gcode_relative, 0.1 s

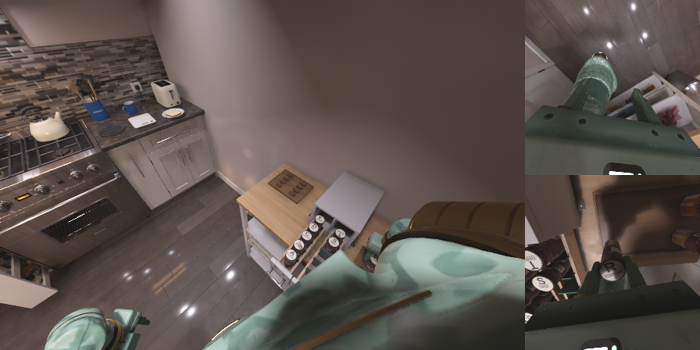R 67 -499 1009, -1 1 -100, -92 -39 1, 40. L 271 235 1017, 0 0 -100, 82 -57 1, 71. Base. Head -31 45. Camera 82 -43 1661, 61 -37 -70, -52 -85 0

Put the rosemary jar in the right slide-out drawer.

T1 G91 G1 X6.5 Y11.2 Z16.3 A-0.1 B-0.1 C0.4 S31.3
